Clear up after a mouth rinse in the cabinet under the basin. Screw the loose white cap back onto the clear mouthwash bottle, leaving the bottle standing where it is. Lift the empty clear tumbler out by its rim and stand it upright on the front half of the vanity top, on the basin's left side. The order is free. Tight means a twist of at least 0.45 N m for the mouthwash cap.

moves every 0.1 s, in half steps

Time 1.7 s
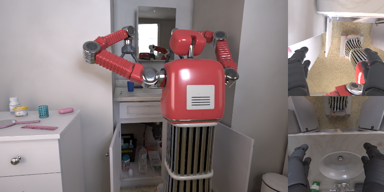C510 R564497600500600500401500486126t518426647i518574647m482574647r482426647e636454565 L472504549500600500599500514126t518574647i518426647m482426647r482574647e425484494

R499498498 L501498497
L512504504508498498500t500496500i500504500m500504500r500496500
L530512515518494492500t500493500i500508500m500508500r500492500e492520501
L552526525527486479500t500490500i500510500m500510500r500490500e484540503
L571538531527474462500t500490500i500510500m500510500r500490500e480558502
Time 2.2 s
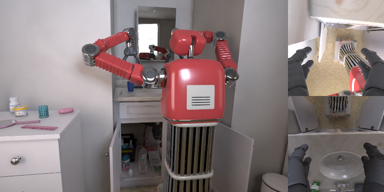C510 R564497600500600500401500486126t518426647i518574647m482574647r482426647e636454565 L480508553510599513597488519114t518565647i518435647m482435647r482565647e424487494

L576534534522458451500t500491500i500510500m500510500r500490500e480560496
L573518531513446443500t500493500i500511500m500511500r500489500e485552492
L569494526508444441500t500495500i500511500m500511500r500489500e489538485
R501496497 L568472520509444442500t500495500i500511500m500511500r500489500e492526482
L575464516506448441500t500494500i500511500m500511500r500489500
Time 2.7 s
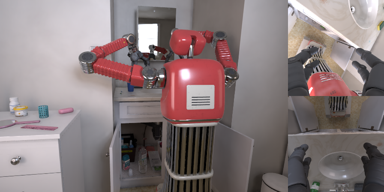C510 R564497600500600500401500486126t518426647i518574647m482574647r482426647e636454565 L499508561543583536562444555087t518554647i518451647m482451647r482549647e421498492

L586468512502456434500t500493500i500511500m500511500r500489500
L594500509485470429500t500492500i500512500m500512500r500488500
L596540504469486426500t500491500i500511500m500511500r500489500
L585582504455498428500t500491500i500505500m500505500r500495500
L568608503451504434500t500491500i500504500m500504500r500496500
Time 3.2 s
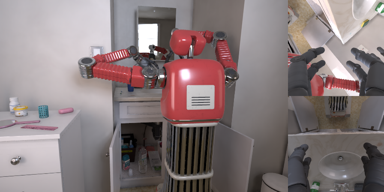C510 R564497600500600500401500486126t518426647i518574647m482574647r482426647e636454565 L523516563578555530513439578060t518541647i518465647m482465647r482535647e419505492

L547622502449502441500t500491500
L533628498451496447500t500495500
L522630495452486455500t500499500i500502500m500502500r500498500
L513634494452480463500t500494499i500510498m500510498r500490498e497536499
L505632490455476473500t500498500i500500499m500500499r500500499e500530500
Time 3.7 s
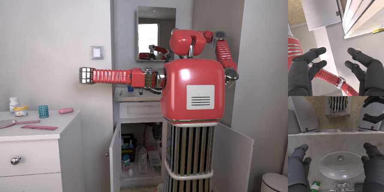C510 R564496600500600500401500486126t518426647i518574647m482574647r482426647e636454565 L530549562594529521486477596045t518533647i518471646m482471646r482529646e418517492

L498632488456474483500i500498500m500498500r500502500e501528504
L494624483459474490500t500501500e501526504
L494614481463476495500
L494592483468480498500
L496566487477486501500
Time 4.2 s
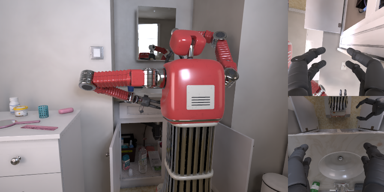C510 R564497600500600500401500486126t518426647i518574647m482574647r482426647e636455565 L529576559591530530467509594049t518533647i518467647m482467647r482533647e418524493

L497536490486492502500
L499514496
hold
hold
hold
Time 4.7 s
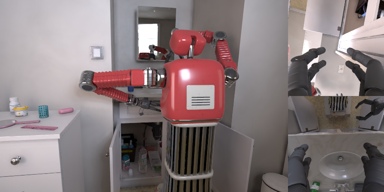C510 R564497600500600500401500486126t518426647i518574647m482574647r482426647e636454565 L528581558589532531463514592050t518533647i518467647m482467647r482533647e419524494

hold
L501496497
L501494497
hold
hold
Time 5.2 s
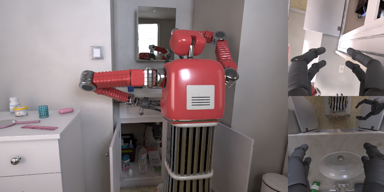C510 R564497600500600500401500486126t518426647i518574647m482574647r482426647e636454565 L528580558589532531463514592050t518533647i518467647m482467647r482533647e418524494

L502498499497500499500
L509510503486494496500
L518526509472488490500
L525542513453478486500
L527554518441468481500
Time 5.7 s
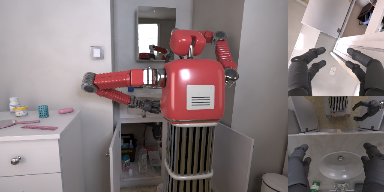C510 R564497600500600500401500486126t518426647i518574647m482574647r482426647e636454565 L532587561588533533455539581050t518533647i518467647m482467647r482533647e419527500

L524556522434462479500
L518556522434460478500
L511550522438460476500
L507548521441460475500
L503544522443460472500
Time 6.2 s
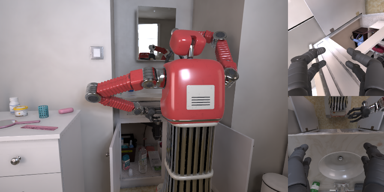C510 R564497600500600500401500486126t518426647i518574647m482574647r482426647e636454565 L536600566583536542448578535050t518533647i518467647m482467647r482533647e423543503

L499542521444460470500
L497542522446460469500
L494544521445456466500
L492548520442452464500
L490548516443450462500e540576441
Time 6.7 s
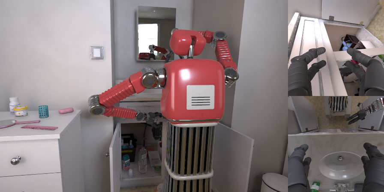C510 R564497600500600500401500486126t518426647i518574647m482574647r482426647e636455565 L534613573575538554477592468050t518533647i518467647m482467647r482533647e429561494

L492546515445450461500
L492544513446448459500
L491544511446446457500
L489544510448446458500
L485544511448446456500
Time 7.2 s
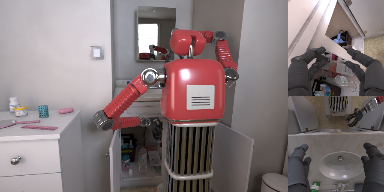C510 R564497600500600500401500486126t518426647i518574647m482574647r482426647e636454565 L531626576561542567533564430050t518533647i518467647m482467647r482533647e443579477

L478544511449444454500
L475544513453444454500
L471548514453444452500
L470550516455446452500
L466554518454448450500
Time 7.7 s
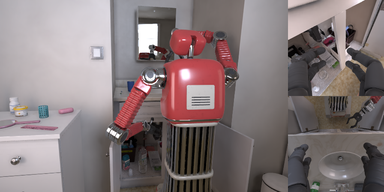C510 R564496600500600500401500486126t518426647i518574647m482574647r482426647e636454565 L524637580548549573578515439050t518533647i518467647m482467647r482533647e464592463

L462558519456448449500
L458558518456448449500
L455562517457448447500
L456558514460452450500
L462550512466458454500
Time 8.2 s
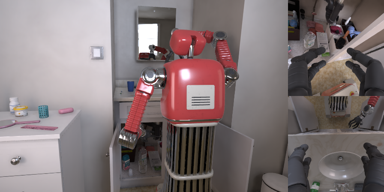C510 R564497600500600500401500486126t518426647i518574647m482574647r482426647e636454565 L513655584539558571588455488050t518533647i518467647m482467647r482533647e480599463

L471536509474468466500
L481524506484478476500
L492510501492488490500
L497502499
hold
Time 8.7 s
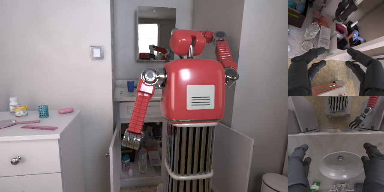C510 R564497600500600500401500486126t518426647i518574647m482574647r482426647e636454565 L509659585538560571581442506050t518533647i518467647m482467647r482533647e485601465

hold
L500498500
R500504500e504524520 L500504500e499506503
R500516500e506554538 L499516498e503518501
R501532502e505578549 L499530498e506530500
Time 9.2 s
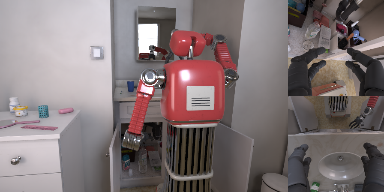C510 R564499600500600500401500486126t518426647i518574647m482574647r482426647e636459568 L509662585538560571581442506050t518533647i518467647m482467647r482533647e485603465

R501540502e503586547 L501540497497500499500e508540499
R500546500e501590548 L501546497e509544501
R500554500498500501500e500590544 L501552497e509546503
R500554500e498584539 L500552500e507546502
R500546500e497574530 L500546500e504546501
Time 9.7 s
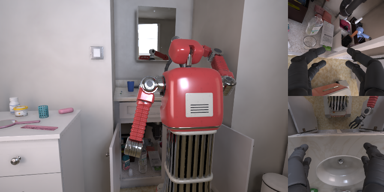C510 R564513601500600499401499486126t518426647i518574647m482574647r482426647e637481580 L509675585538561570581441507050t518533647i518467647m482467647r482533647e487614465

R499544498e495572529 L499544498e504544501
R501540497e494566527 L499542498e504542501
R500540500e494564525 L500542500e503540501
R500540500e493562523 L500538500e503542501
R499542498e495560523 L501540497e504542501
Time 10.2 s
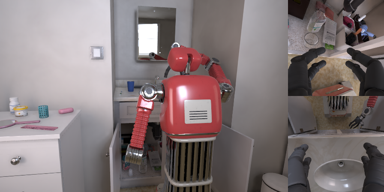C510 R564524601500600499401499486126t518426647i518574647m482574647r482426647e636498586 L509687585538561570581442507050t518533647i518467647m482467647r482533647e488625465

R501542497e496558520 L501542497e504542501
R501540497e497552518 L502542499e503542501
R501542497e499550515 L500542500e503544501
R499542498e499546515 L500540500e503542501
R501540497e501544515 L500540500e503540503
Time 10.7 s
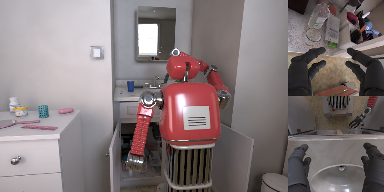C510 R564536601500600499401500486126t518426647i518574647m482574647r482426647e636512591 L509698585538561570581442507050t518533647i518467647m482467647r482533647e489635465

R501536497e500540513 L500536500e503538501
R501536497e500542513 L500536500e503540501
R501538496e500542513 L498538501e503542501
R501536496e498542513 L499536503e504542501
R501526496502500499500e497536509 L501526502e506540500
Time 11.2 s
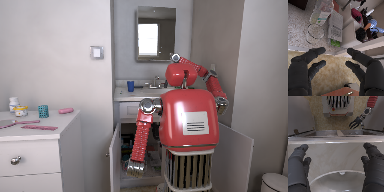C510 R564546600500600499401500486126t518426647i518574647m482574647r482426647e636523594 L509708585538561570581442507050t518533647i518467647m482467647r482533647e489646466

R500512494e497522505 L501514502503500501500e506526498
L499502503e504510501
Le501500502
hold
hold
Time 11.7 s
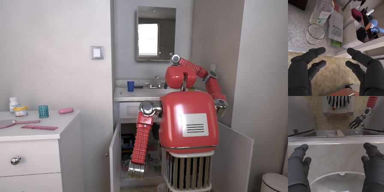C510 R564546600500600500401500486126t518426647i518574647m482574647r482426647e636525595 L509709586538560571581442506050t518533647i518467647m482467647r482533647e490649466

hold
L484506509494498506500
L463516521487496517500
L438526535480492528500
L423536542473490534500
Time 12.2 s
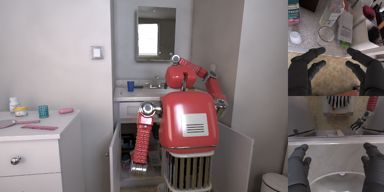C510 R564546600500600500401500486126t518426647i518574647m482574647r482426647e636525595 L500714590526571565588454515050t518533647i518467647m482467647r482533647e493652471

L411542550469486540500
L408544553466486543500
L413540550469488540500
L420536545472488537500
L440528530478490528500
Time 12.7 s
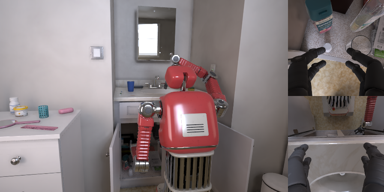C510 R564547600500600500401500486126t518426647i518574647m482574647r482426647e636525595 L477726602493589544594492532050t518533647i518467647m482467647r482533647e497658495

L461516521485494520500
L480508511493498511500
hold
hold
hold
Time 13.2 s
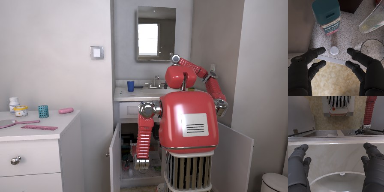C510 R564547600500600500401500486126t518426647i518574647m482574647r482426647e636525595 L473727604486591540594499534050t518533647i518467647m482467647r482533647e497658502

L498518501t500499500i500502500m500502500r500498500
L494542502t500493499i500510498m500510498r500490498
L492562502t500499500i500501500m500501500r500499500e490500522
L494568502t500494499i500508499m500508499r500492499e490498527
L496570499t500502501i500496501m500496501r500504501e495498529
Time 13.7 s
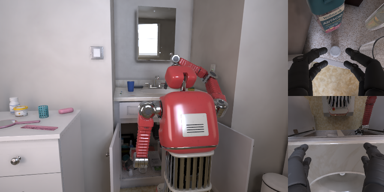C510 R564547600500600500401500486126t518426647i518574647m482574647r482426647e636525595 L472741605486591540594499534039t518528646i518473646m482473646r482527646e496658506

L500562500500500500500e499498530
L502550499
L502538499t500501500i500498500m500498500r500502500
L499522498
L499506498
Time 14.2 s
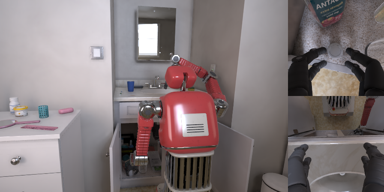C510 R564547600500600500401500486126t518426647i518574647m482574647r482426647e636525595 L472752605486591540594499534045t518531647i518469646m482469646r482531646e496657512

hold
hold
Lt500498500i500501500m500501500r500499500
Lt500494500i500505500m500505500r500495500
Lt500491500i500508500m500508500r500492500
Lt500490500i500511500m500511500r500489500
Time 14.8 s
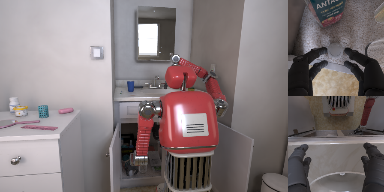C510 R564547600500600500401500486126t518426647i518574647m482574647r482426647e636525595 L472752605486591540594499534036t518525647i518473646m482473646r482527646e496657512

Lt500489500i500512500m500512500r500488500
Lt500498499i500502499m500502500r500498500
Lt500482492i500526489m500520491r500480491
Lt500467481i500546472m500539475r500461475
L501494502t500457472i500556457m500547461r500453461
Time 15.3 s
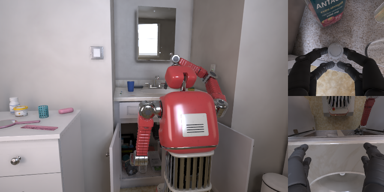C510 R564547600500600500401500486126t518426647i518574647m482574647r482426647e636525595 L472752605486591540594499534029t518521646i518476646m482495640r482505640e496657512

L503476503t500459473i500556458m500535472r500465472
L506452504500498500500t500458473i500558456m500536472r500464472
L510426505500496500500m500535473r500465473
L515404508500494500500
L520392510500494500500e515502476
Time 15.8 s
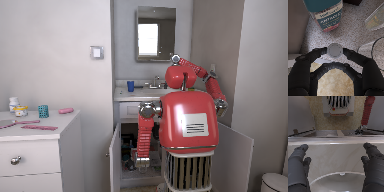C510 R564547600500600500401500486126t518426647i518574647m482574647r482426647e636525595 L474738606485591539593499536028t518519645i518476646m482496640r482505639e498658507

L521392514500494500500
L533394525500492500500
L547406533500488500500
L562420547500486500500
L569434555500484500500e552492557
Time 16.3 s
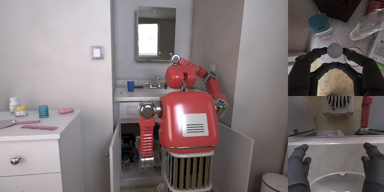C510 R564547600500600500401500486126t518426647i518574647m482574647r482426647e636525595 L484714613482591538590499544028t518519645i518476646m482496640r482505639e507658509

L577442563500482500500e555488566
L577450563500482500500
L576454559500484500500e551480565
L568458553500486500500e522482560
L554466541501488502500e505486547
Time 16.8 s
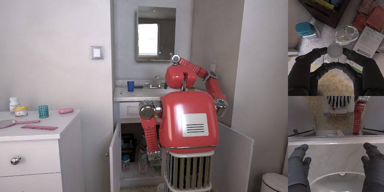C510 R564547600500600500401500486126t518426647i518574647m482574647r482426647e636525595 L503702628477591535582499557028t518519645i518476646m482496640r482505639e519654526

L537476530500492500500e497490535
L520486515500496500500e497494518
hold
hold
hold
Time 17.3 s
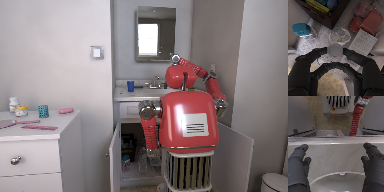C510 R564547600500600500401500486126t518426647i518574647m482574647r482426647e636525595 L508699632475591534580500560028t518519645i518476646m482496640r482505639e519652531

L496498514500490500500
L493500530500480500500
L490502547500470500500
L485504551500464500500
L487502557502462499500
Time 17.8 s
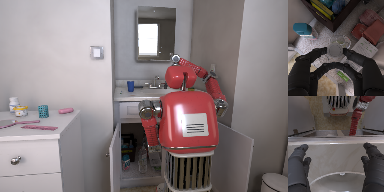C510 R564547600500600500401500486126t518426647i518574647m482574647r482426647e636525595 L505700640469591528567500574028t518519645i518476646m482496640r482505639e521647542

L488504552500466500500
L492502545500472500500
L493500530500478500500
L495498516
L498500507502496499500
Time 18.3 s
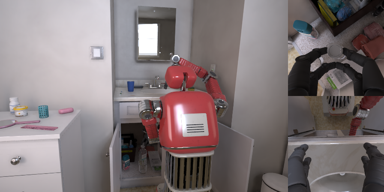C510 R564547600500600500401500486126t518426647i518574647m482574647r482426647e636525595 L503701650463591520549500587028t518519645i518476646m482496640r482505639e521638556

L500504500
L499506498
L499508498
L499510498t500459475i500558455m500536472r500464472
L500510500
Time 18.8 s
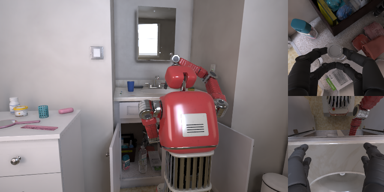C510 R564547600500600500401500486126t518426647i518574647m482574647r482426647e636525595 L503704650464591521549500587028t518520646i518476646m482496640r482505640e521638557

L500508500
L500504500
hold
hold
hold
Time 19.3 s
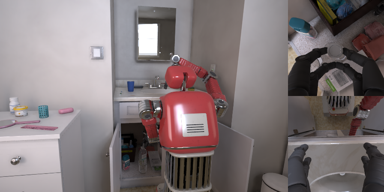C510 R564547600500600500401500486126t518426647i518574647m482574647r482426647e636525595 L503705650463591521549500587028t518520646i518476646m482496640r482505640e520638557

hold
L499502498
L499506498
L501512497
L500516494
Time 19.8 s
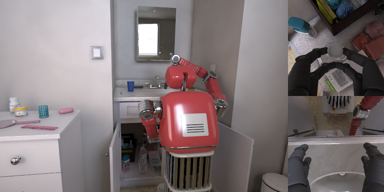C510 R564547600500600500401500486126t518426647i518574647m482574647r482426647e636525595 L503706650463591521549499587028t518520646i518476646m482496640r482505640e520637557

L499524490
R500498500 L500532487
L499536485t500458473i500557458m500536470r500464470
L499540485
L499542485
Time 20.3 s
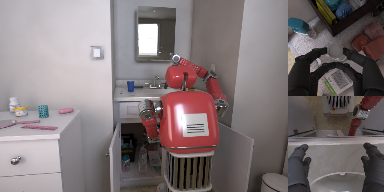C510 R564546599500600500401500486126t518426647i518574647m482574647r482426647e636525595 L503707650462589523549498587028t519519645i518476645m482496640r482504640e520637557

L499540484
hold
hold
L498536482492514494500
L496534480492530494500
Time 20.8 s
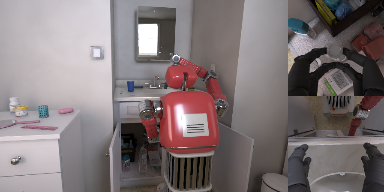C510 R564546599500600500401500486126t518426647i518574647m482574647r482426647e636525595 L503707650462589524552499585028t520519645i518475645m482496640r482504640e520638556

L493534477494544494500e475538456
L493534477494552496500e467538452
L490536476492558496500e462536454
L489536478492556496500e460528461
L489534478492556496500
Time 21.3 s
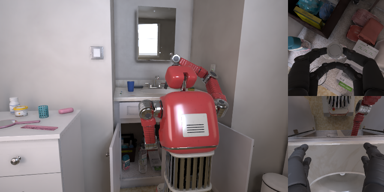C510 R564546599500600500401500486126t518426647i518574647m482574647r482426647e636525595 L502707649476589538584500555028t520519645i518475645m482496640r482504640e513647545

L487534479492558496500
L486536482491558497500
L486536482491560499500
L486536483491558499500
L484536484491558499500
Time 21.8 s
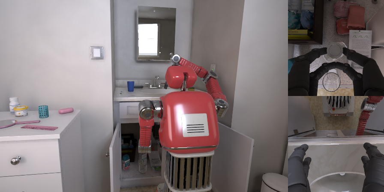C510 R564546599500600500401500486126t518426647i518574647m482574647r482426647e636525595 L500707648497589545600500507028t520519645i518475645m482496640r482504640e501650539

L485536486491558499500
L483536487492558501500
L484536489490558501500
L484536490490560501500
L484536490490560501500
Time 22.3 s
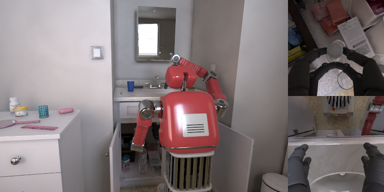C510 R564546599500600500401500486126t518426647i518574647m482574647r482426647e636525595 L498707648518589541591501458028t520519645i518475645m482496640r482504640e488647542

L485536492492558502500
L485536494490558503500
L485536494491556505500
L487536494493550504500
L489536493493542504500
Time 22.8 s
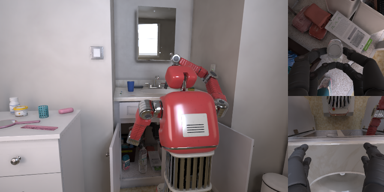C510 R564546599500600500401500486126t518426647i518574647m482574647r482426647e636525595 L496707649535589528560501420028t520519645i518475645m482496640r482504640e481639552

L492534490493526504500
hold
hold
hold
L498516492497500503500t499477490i500535486m500521488r500479488
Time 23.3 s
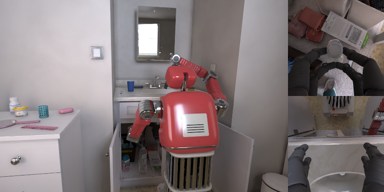C510 R564546599500600500401500486126t518426647i518574647m482574647r482426647e636525595 L495707649538589524551501414028t520519645i518475645m482496640r482504640e481636556

L501500497500500500500t500499500i500501501m500501500r500499500
L501498497t500501500i500501500m500500501r500500501
L501498497i500500499m500500499r500500499
Lt500500499i500501499m500500499r500500499
Li500501500
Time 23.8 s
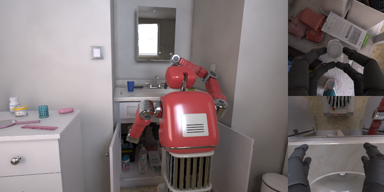C510 R564546600500600500401500486126t518426647i518574647m482574647r482426647e636525595 L495707649538589524551501414033t520522645i518473645m482493641r482507641e481637555

Lt500504500i500497500m500496500r500504500
L501498497500496500500t499511501i500491500m500484503r500516503
L504500494497476499500t499512502i500490501m500480505r500520505
L506500492497450499500t499507501i500494501m500482504r500518504
L510498491498430501500t499501501i500499501m500489503r500511503e515544443
